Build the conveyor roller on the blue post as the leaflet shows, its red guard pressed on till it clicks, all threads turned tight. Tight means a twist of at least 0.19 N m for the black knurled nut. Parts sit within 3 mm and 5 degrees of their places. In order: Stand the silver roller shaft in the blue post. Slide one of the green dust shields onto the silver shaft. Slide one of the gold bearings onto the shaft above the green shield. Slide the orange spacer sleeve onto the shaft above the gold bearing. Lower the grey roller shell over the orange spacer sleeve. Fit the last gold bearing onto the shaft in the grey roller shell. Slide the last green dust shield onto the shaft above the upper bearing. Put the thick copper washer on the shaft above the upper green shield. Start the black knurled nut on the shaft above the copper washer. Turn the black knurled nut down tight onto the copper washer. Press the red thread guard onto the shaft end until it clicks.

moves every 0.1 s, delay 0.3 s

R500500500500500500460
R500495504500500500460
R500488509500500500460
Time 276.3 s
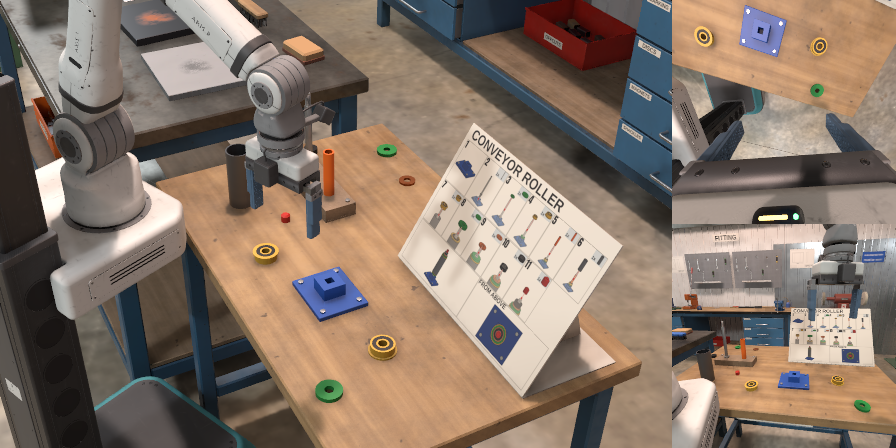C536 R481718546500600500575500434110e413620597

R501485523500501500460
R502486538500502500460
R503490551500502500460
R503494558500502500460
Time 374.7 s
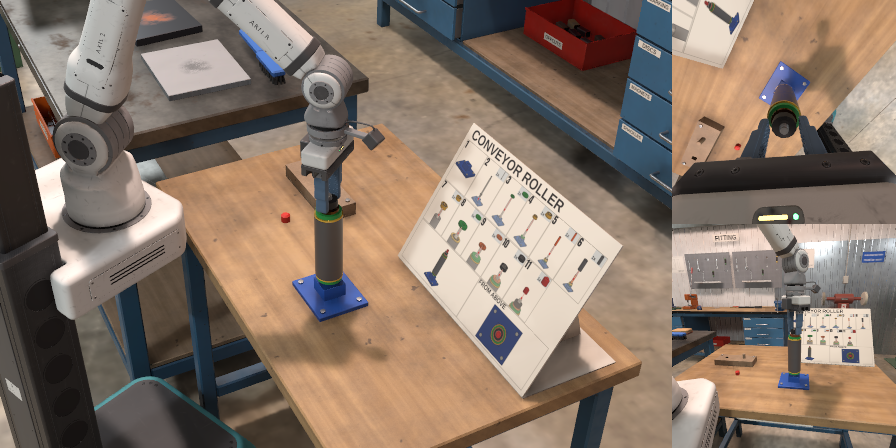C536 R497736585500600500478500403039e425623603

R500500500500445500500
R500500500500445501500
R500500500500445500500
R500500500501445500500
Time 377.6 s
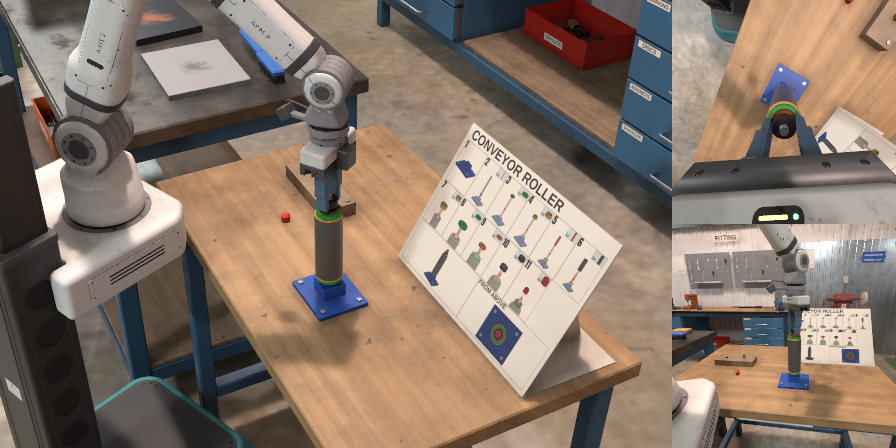C536 R497736585500600500548500587030e425623603

R500500500499549500500
R500500500499554500500
R500500500499555500500
R500500500500555500500
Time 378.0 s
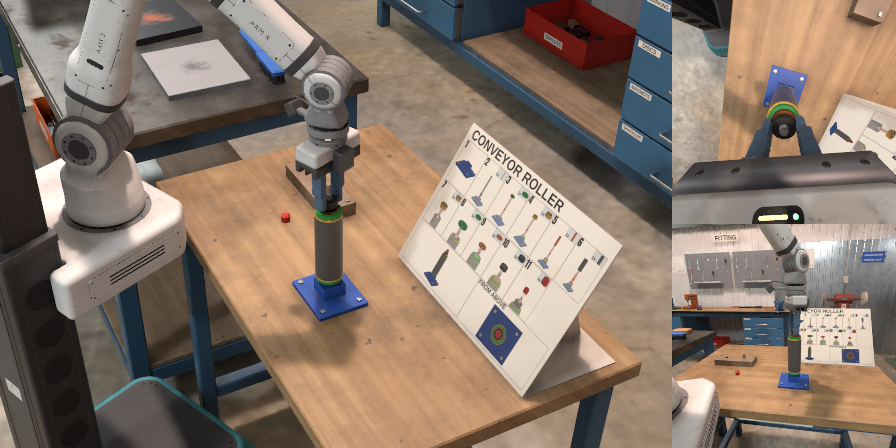C536 R497737585500600500581500559030e425623603

R499500500500555501500
R499500500500555501500
R499500500500555501500
R499500500500555501500
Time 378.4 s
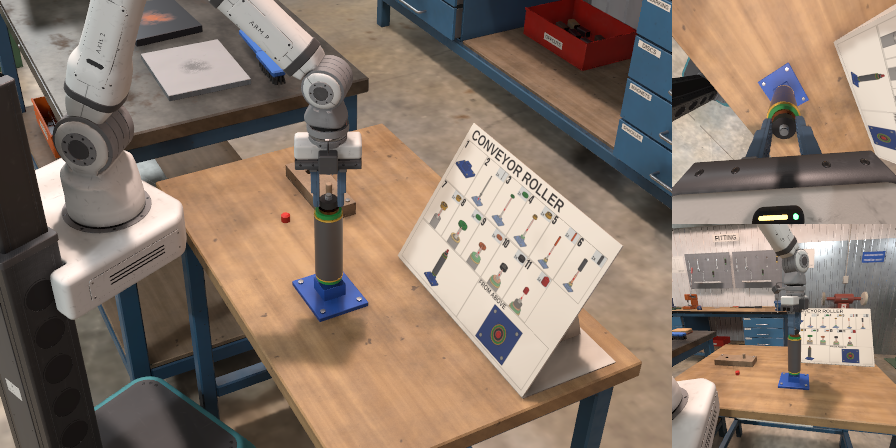C536 R497737585500600500598500481030e425623603

R499500500500555501500
R499500500500555501500
R499500501500555501500
R500500501500555501500
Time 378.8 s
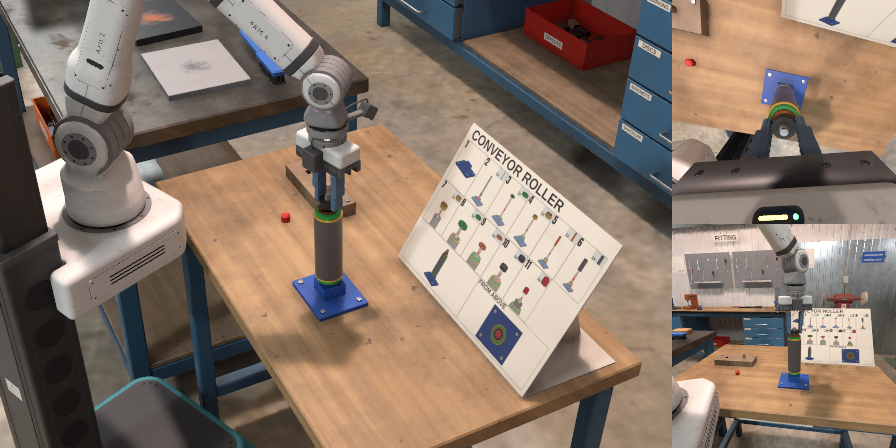C536 R497737584501600500552500415030e425623603

R500500500500555501500
R500500500500555500500
R499500500500555500500
R499500500500555500500
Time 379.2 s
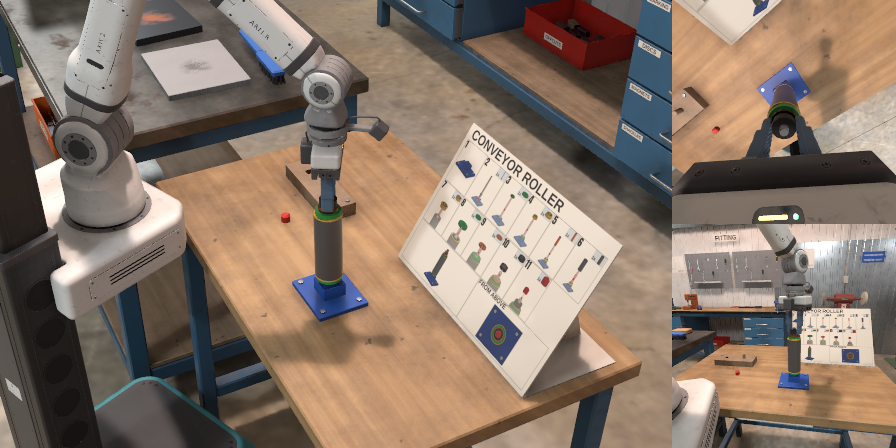C536 R497737585500600500473500404030e425623603

R500500500500555501500
R500500500500555501500
R499500500500555501500
R499500501500555500500
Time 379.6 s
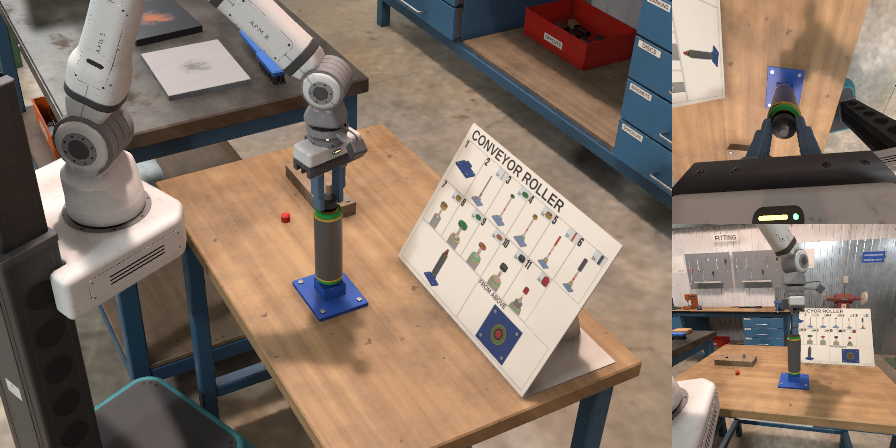C536 R497737585500600500411500455030e425623603

R499500501500555501500
R499500500500555501500
R499500500501555501500
R500500500501555501500
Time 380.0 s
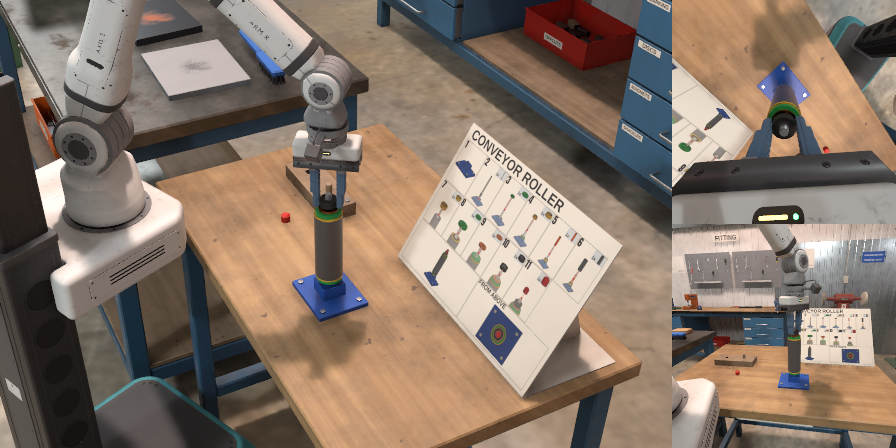C536 R497737585501600500406501535030e425623603

R500500501500555501500
R500500501500555501500
R500500501500543500500
R500500500500521500500
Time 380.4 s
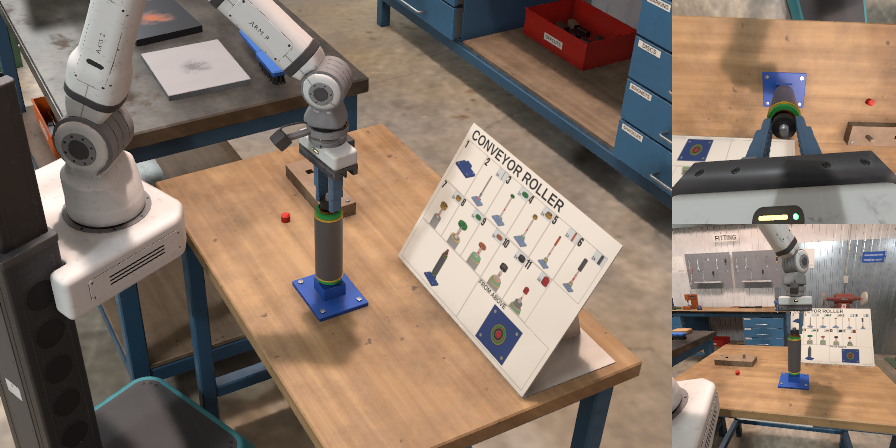C536 R497737584500600500463500593030e425623603

hold
hold
R500500500500500500510
R500500500500500500508
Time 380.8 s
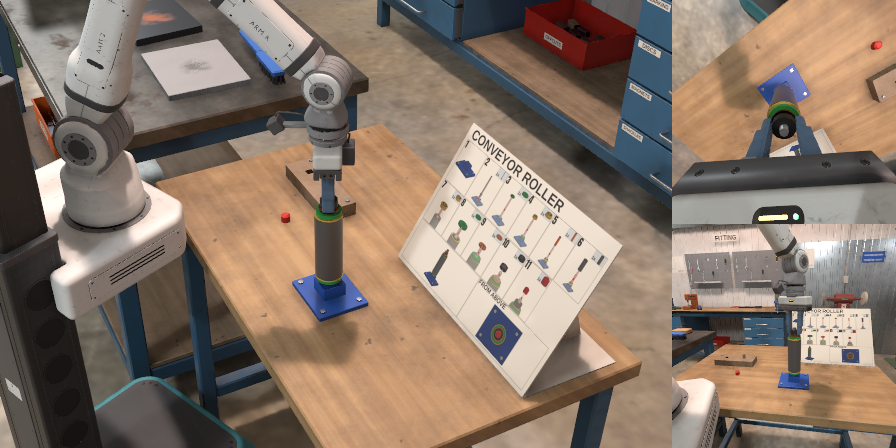C536 R497737584500600500501500600030e425623603

hold
hold
R500500500500496500500
R500500500500477500500
R500500500501457500500
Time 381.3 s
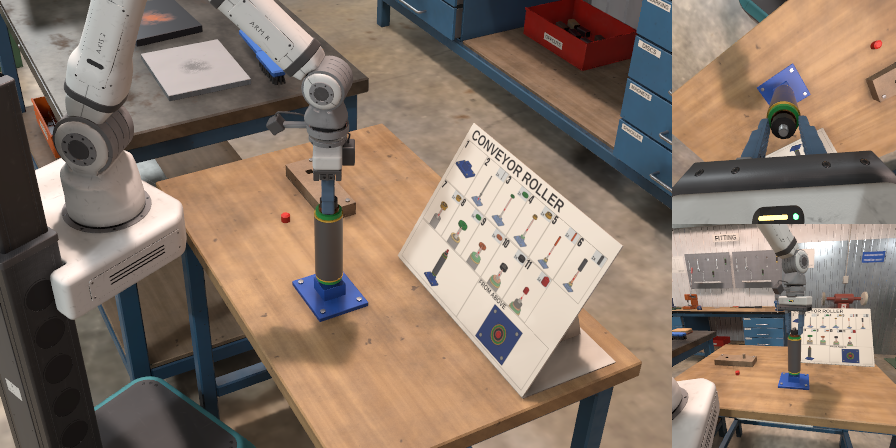C536 R497737585500600500501500600038e425623603

R500500500501447500500
R500499500500445500500
R500499500500445500500
R500500501500445500500
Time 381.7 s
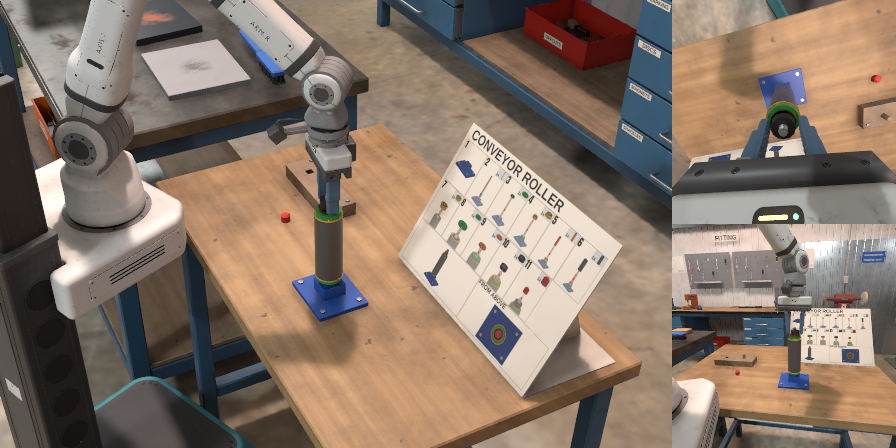C536 R497737585500600500449500586038e426623603

R500500500500445500500
R500500500500445500500
R500500500501445500500
R500500500501445500500
